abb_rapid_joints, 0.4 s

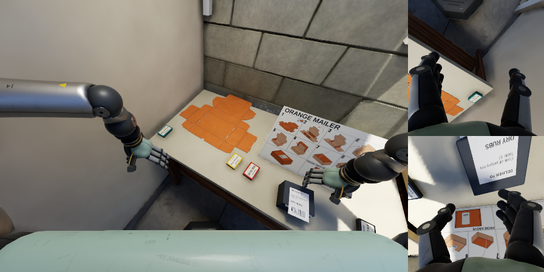R joints 70 100 -84 132 -77 -13 68, 306 -476 930, 8 -9 -99, 60 80 -3, 81, tips 0 -50 145, 23 49 147, 0 49 147, -23 48 147. L joints 115 51 -120 133 -71 5 79, 393 232 983, -1 -1 -100, -2 100 -1, 126, tips 0 76 145, 23 -74 147, 0 -74 147, -23 -74 147. Torso joints 775. Base. Head 0 52. Camera 128 -1 1495, 62 0 -79, 0 -100 0
T_ROB_R: MoveAbsJ [69.9,100.1,-83.7,131.9,-76.5,-13.2,67.6], vmax, fine, tool0;
T_ROB_R: g_MoveTo 81.1;
T_ROB_R: Set_thumb [0.0,-50.2,145.1];
T_ROB_R: Set_index [23.0,48.7,146.8];
T_ROB_R: Set_middle [0.0,48.6,146.8];
T_ROB_R: Set_ring [-23.0,48.3,146.9];
T_ROB_L: MoveAbsJ [115.1,50.6,-120.3,132.5,-71.5,5.0,79.4], vmax, fine, tool0;
T_ROB_L: g_MoveTo 126.1;
T_ROB_L: Set_thumb [0.0,75.7,144.9];
T_ROB_L: Set_index [23.0,-74.1,146.5];
T_ROB_L: Set_middle [0.0,-74.1,146.5];
T_ROB_L: Set_ring [-23.0,-74.1,146.5];
Set_torso [775.0];
Set_base [0.0,0.0,0.0];
Set_head [0.0,51.7];

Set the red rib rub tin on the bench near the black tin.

T_ROB_R: MoveAbsJ [79.0,79.7,-88.2,131.7,-84.2,-12.2,90.9], vmax, fine, tool0;
T_ROB_R: g_MoveTo 81.4;
T_ROB_R: Set_thumb [0.0,-50.6,145.1];
T_ROB_R: Set_middle [0.0,48.5,146.8];
T_ROB_R: Set_ring [-23.0,48.6,146.9];
T_ROB_L: MoveAbsJ [115.5,50.8,-120.1,132.7,-71.7,5.3,79.5], vmax, fine, tool0;
Set_torso [772.8];
Set_base [-0.1,0.0,0.0];
